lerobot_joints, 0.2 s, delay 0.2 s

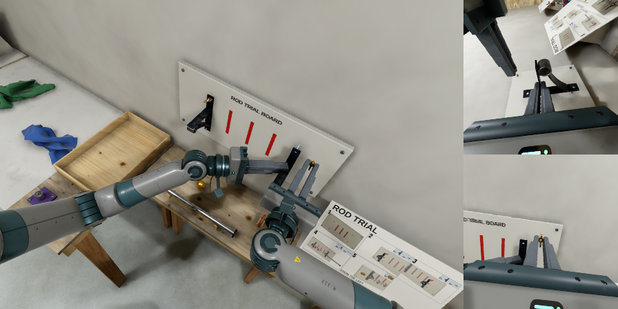R joints 77 37 -100 125 -20 -87 -82, 712 -127 417, 100 6 0, 6 -100 0, 12. L joints 31 14 -34 99 59 -28 65, 726 -63 336, 61 -79 0, 0 0 -100, 4. Torso joints 909. Base. Camera 231 -115 951, 56 25 -79, 56 -82 14
{"right_j1.pos": 76.9, "right_j2.pos": 37.2, "right_j3.pos": -99.8, "right_j4.pos": 125.3, "right_j5.pos": -19.6, "right_j6.pos": -87.1, "right_j7.pos": -81.8, "right_grip.pos": 10, "left_j1.pos": 30.8, "left_j2.pos": 14.4, "left_j3.pos": -33.8, "left_j4.pos": 99.0, "left_j5.pos": 58.8, "left_j6.pos": -28.3, "left_j7.pos": 65.0, "left_grip.pos": 3, "t1.pos": 909.3, "forward.pos": 0.0, "left.pos": 0.0, "turn_left.pos": 0.0}

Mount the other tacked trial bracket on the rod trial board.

{"right_j1.pos": 76.2, "right_j2.pos": 35.7, "right_j3.pos": -99.9, "right_j4.pos": 123.8, "right_j5.pos": -20.2, "right_j6.pos": -87.3, "right_j7.pos": -81.5, "right_grip.pos": 5, "left_j1.pos": 32.7, "left_j2.pos": 15.6, "left_j3.pos": -35.4, "left_j4.pos": 96.5, "left_j5.pos": 64.2, "left_j6.pos": -25.9, "left_j7.pos": 61.3, "left_grip.pos": 0, "t1.pos": 909.4, "forward.pos": 0.0, "left.pos": 0.0, "turn_left.pos": 0.0}
